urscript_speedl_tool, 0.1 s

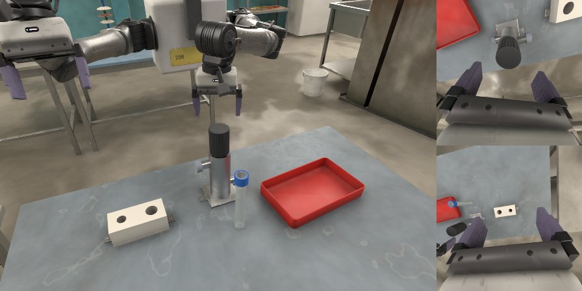R -288 181 434, 17 89 -42, -93 0 -37, 94. L -8 330 624, 0 100 -2, -100 0 4, 94. Camera 632, -1 58 81, 100 2 0

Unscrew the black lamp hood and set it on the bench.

speedl(in_tool([0.000, -0.009, 0.004, 0.00, -0.06, -0.03]), a=5) # right
rq_move(0) # right
speedl(in_tool([0.028, 0.009, -0.006, 0.00, -0.02, -0.10]), a=5) # left
rq_move(0) # left
